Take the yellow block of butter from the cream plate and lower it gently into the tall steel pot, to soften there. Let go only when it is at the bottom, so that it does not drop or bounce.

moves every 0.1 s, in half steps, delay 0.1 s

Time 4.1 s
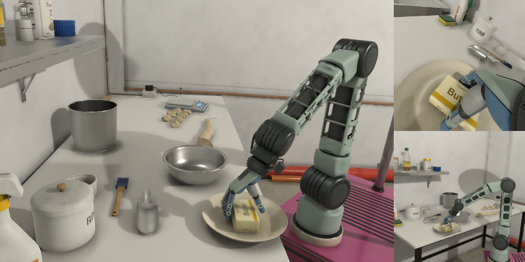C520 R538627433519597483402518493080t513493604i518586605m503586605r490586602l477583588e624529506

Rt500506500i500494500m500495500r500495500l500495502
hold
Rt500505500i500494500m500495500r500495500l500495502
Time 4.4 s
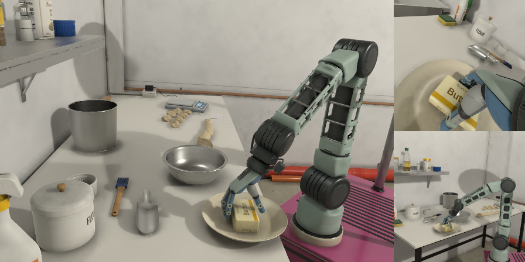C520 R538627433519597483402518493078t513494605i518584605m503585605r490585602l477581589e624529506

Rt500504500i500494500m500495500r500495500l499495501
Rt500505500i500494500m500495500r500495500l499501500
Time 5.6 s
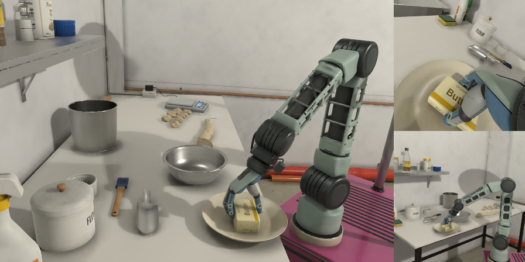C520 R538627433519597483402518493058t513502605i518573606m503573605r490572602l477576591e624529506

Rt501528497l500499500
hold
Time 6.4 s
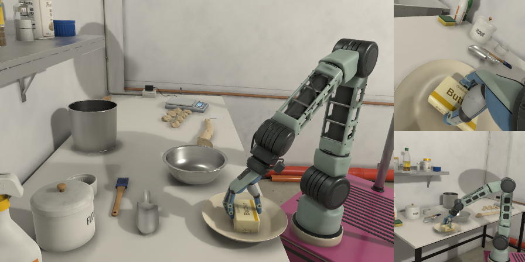C520 R538627433519597483402518493058t513503605i517573606m503573605r489572602l476573592e624529506

R501482502t499528497l500499500
R501462502
R498436501500502500500
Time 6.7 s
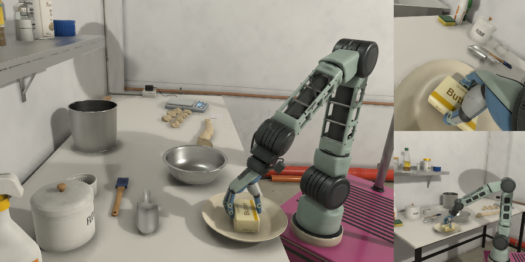C520 R538626434519597483402518493058t513503605i517573606m503573605r489572602l477573592e625529506

R494416506501502502500
R482402521500504504500
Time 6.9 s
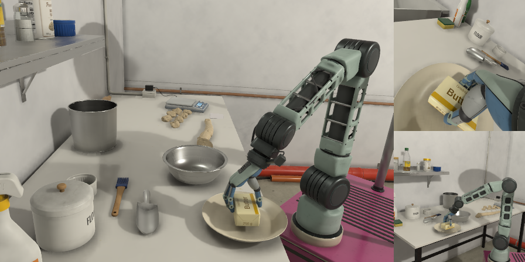C520 R537620434519597483402518494058t512503605i517573606m503573606r489572602l477572592e627529507

R469402533500506507500
R451418549501510509500
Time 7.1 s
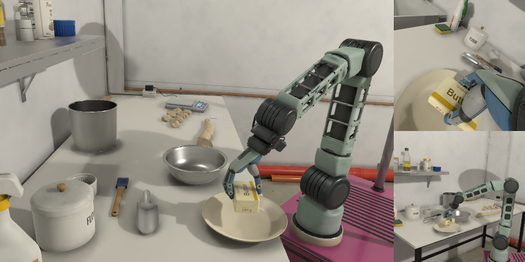C520 R536610435517597483402517495058t512503605i517573606m503573606r489572602l476572592e631529509

R437434562500514512500
R429456572500516512500
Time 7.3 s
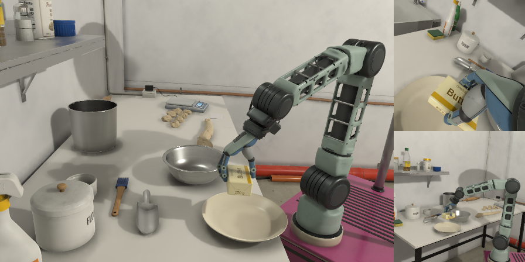C520 R530601440514598483401514498058t512503605i517573606m503573606r489572602l476572592e632529510

R427468576501516513500
R425476577502516515500
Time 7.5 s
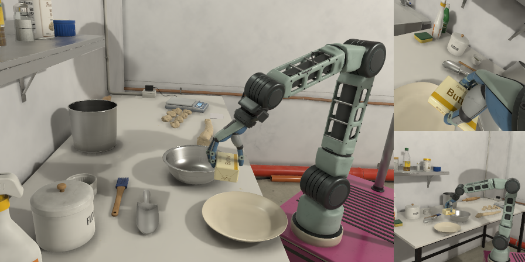C520 R522596448508598482401509504058t512503605i517573606m503573606r489572602l476572592e632529511

R424476578502516515500
R424478578504516514500
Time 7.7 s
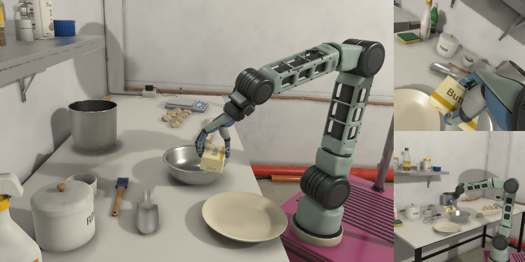C520 R514594456502598482401504510058t512503605i517573606m503573606r489573602l476572592e631529510

R423476576504516514500
R424476575502516515500
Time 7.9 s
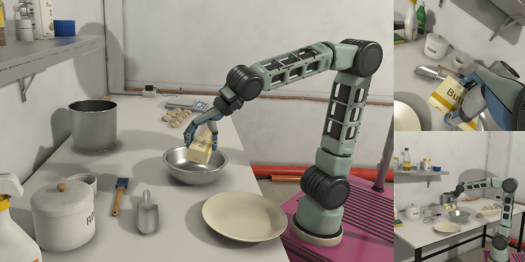C520 R505592464496599483401499516058t512503605i517573606m503573606r489572602l476572592e628529509

R423476576502516515500
R425476577504516514500
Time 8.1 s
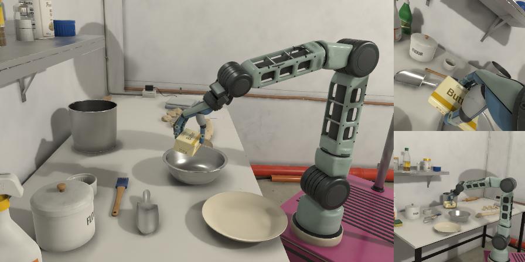C520 R496589472490598485403494522058t512503605i517573606m503573606r489572602l476572592e624529508

R425476577507516515500
R424476575507516515500
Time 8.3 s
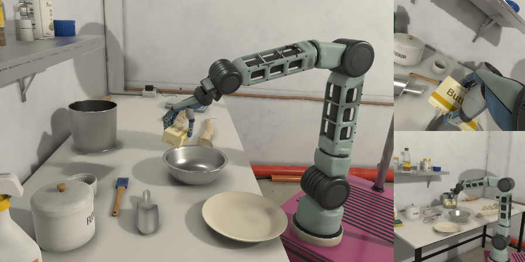C520 R487587481485598487405489527058t512503605i517573606m503573606r489572602l476572592e620529508

R424478575504518514500
R424478575504516514500
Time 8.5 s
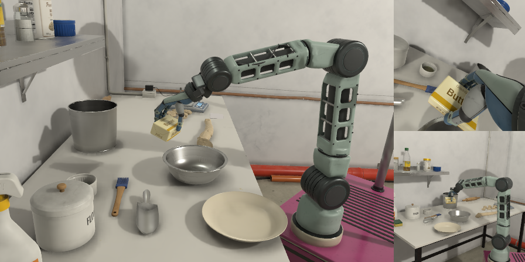C520 R478585489479597490407483533058t512503605i517573606m503573606r489572602l476572592e615529507

R424476575507516515500
R424476575507516515500
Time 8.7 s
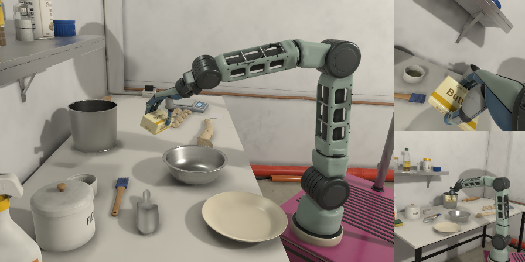C520 R470583497474596493410478538058t512503605i517573606m503573606r489572602l476572592e609530506

R426476574506516513500
R427478576507516512500
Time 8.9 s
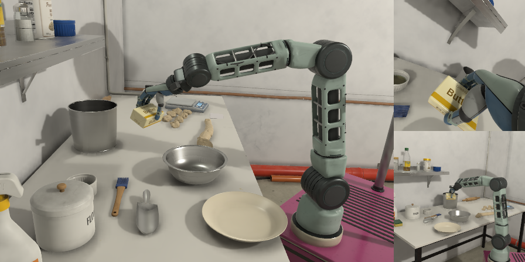C520 R461580505468595497414473543058t512503605i517573606m503573606r489572602l476572592e602531506

R426478574508516514500
R423478574508516514500e428520502
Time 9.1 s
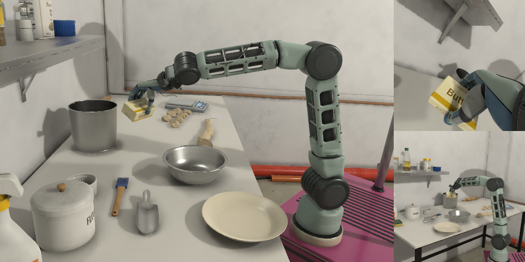C520 R452578513464593501418468547058t512503605i517573606m503573606r489572602l476572592e595533505

R424480575507516512500
R424484575507516512500
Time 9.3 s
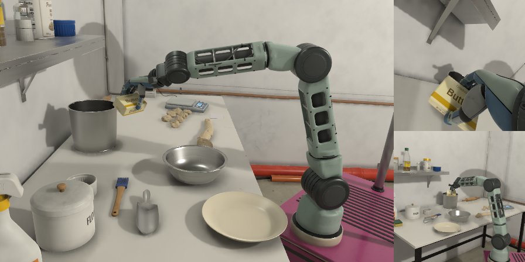C520 R443576522460592506422463551058t512503605i517573606m503573606r489572602l476572592e587535505

R422488575507514512500
R423492574507514512500
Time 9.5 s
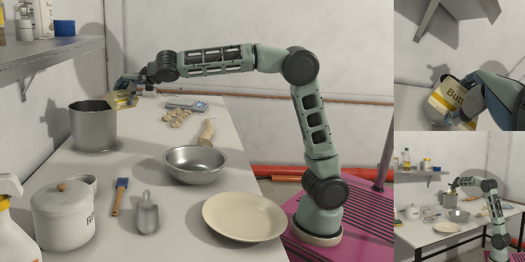C520 R434575530457590511427459555058t512503605i517573606m503573606r489572602l476572592e579538506

R424494575507514512500
R424498575508512509500
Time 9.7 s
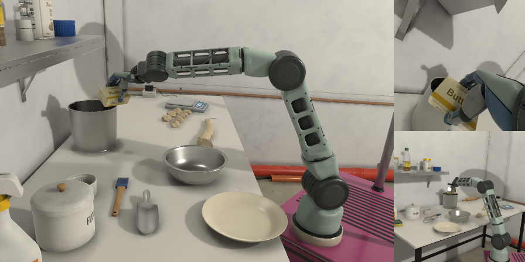C520 R425574538454588515432455557058t512503605i517573606m503573606r489572602l476572592e570542506

R424502575508512509500
R434500564508510509500
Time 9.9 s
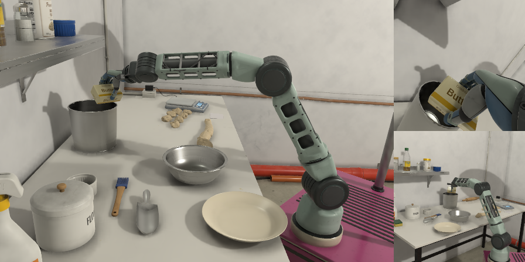C520 R416575546453586520436451559058t512503605i517573606m503573606r489572602l476572592e560548507

R446498550505508508500
R463498539503506505500
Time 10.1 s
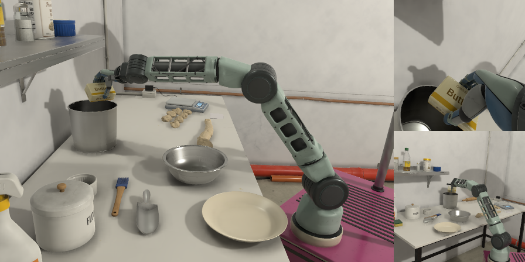C520 R408575554451584524440447560058t512503605i517573606m503573606r489572602l476572592e551554509

R476498526502504503500
R489494512502502503500
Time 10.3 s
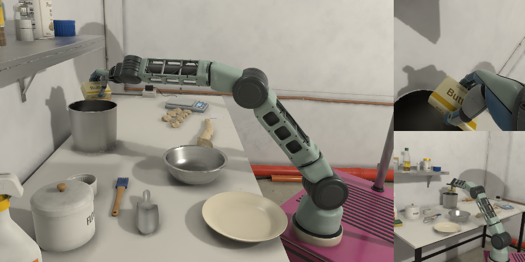C520 R404576559450583526442446561058t512503605i517573606m503573606r489572602l476572592e546559511

Re495504508
hold
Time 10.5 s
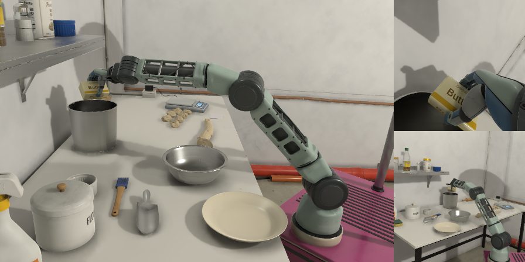C520 R402576560450582527443445561058t512503605i517573606m503573606r489572602l476572592e544561512

hold
R501506497498500497500
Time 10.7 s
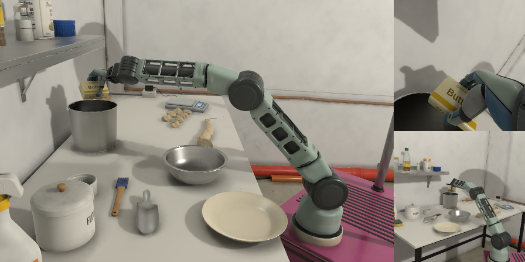C520 R402575560449582527443445561058t512503605i517573606m503573606r489572602l476572592e544560513

R499518498493498493500
R496530498488496489500
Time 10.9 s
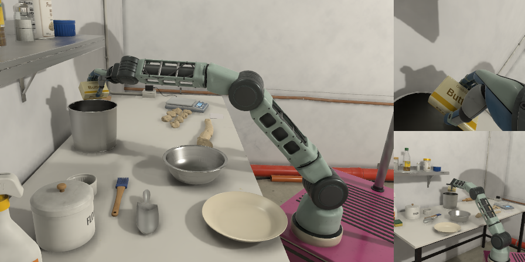C520 R402576560450582527443446561058t512503605i517573606m503573606r489572602l476572592e544561513

R496540498485496483500
R493548497480496479500t501527497i501484498l500499500
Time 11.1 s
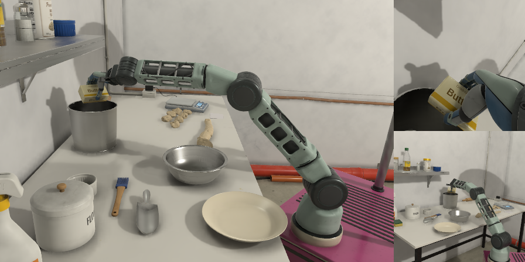C520 R401580560453586523440451563058t512503605i517573606m503573606r489572602l476572592e543562516

R493550500478496476500
R494554501476494473500
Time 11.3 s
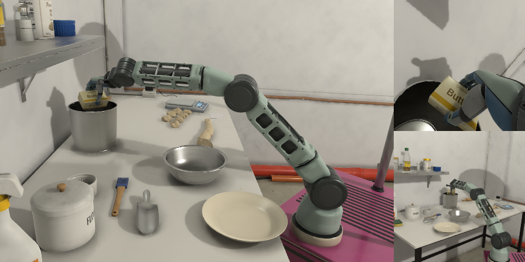C520 R400586559460590516435460565058t512503605i517573606m503573606r489572602l477572592e540565519

R496558500476494473500
R496562505478494476500
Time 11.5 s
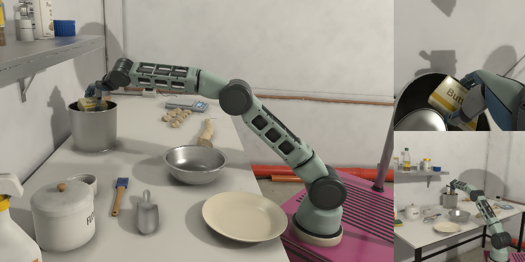C520 R399592559469595507431473567058t512503605i518573605m503573606r489572602l477571592e536570524

R495566503479494478500
R494570506481496481500
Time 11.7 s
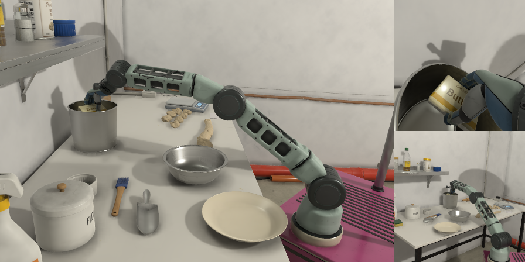C520 R399600559478598498427485567058t512503605i518573605m503573606r489572602l477571592e531577528

R494570506485498483500
R494558506489498486500
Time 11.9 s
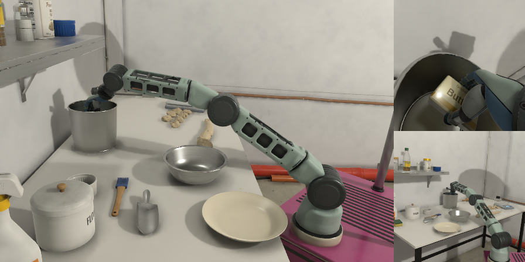C520 R398608559486599491425495566058t512503605i518573605m503573606r489572602l476571592e527584531

R496550505491498489500
R498538504494498494500
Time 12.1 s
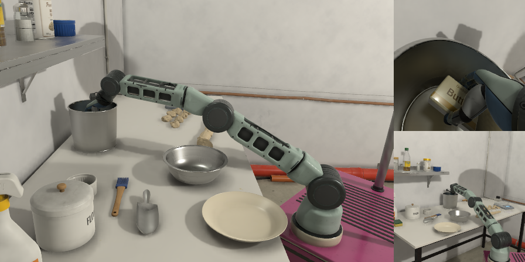C520 R397615559492599487425503566058t512503605i518573605m503573606r489572602l476571592e523591532

R499524503495498496500
R501510502t502527498i499484499m499492499r501495499l500499500
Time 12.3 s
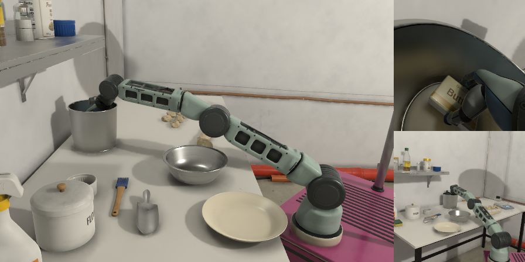C520 R397620560494599484424506565058t512503605i518573605m503573606r489572602l476571592e521595533

hold
R504494500
